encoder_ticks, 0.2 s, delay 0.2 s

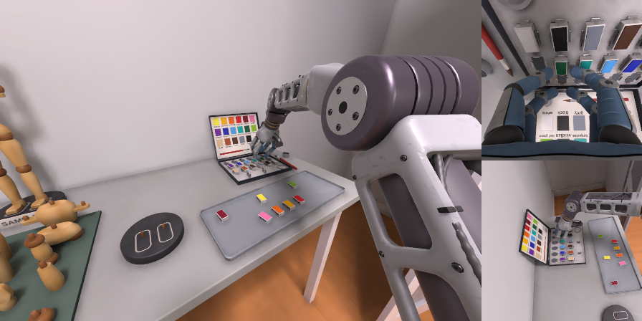R joints -24 38 60 11 58 -116, 973 348 42, 30 31 -90, -72 70 0, 25, tips 18 -20 147, 18 21 147, -18 14 145, -18 -14 145. Torso joints 26. Base. Head 18 24. Camera 300 219 303, 87 29 -40, 31 -95 0
1777,2484,2732,2169,2708,732,25,18,-20,147,18,21,147,-18,14,145,-18,-14,145,26,0,0,2048,2255,2317

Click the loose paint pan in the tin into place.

1814,2524,2664,2231,2770,696,25,18,-20,147,18,21,146,-18,19,146,-18,-20,147,26,0,0,2048,2255,2317
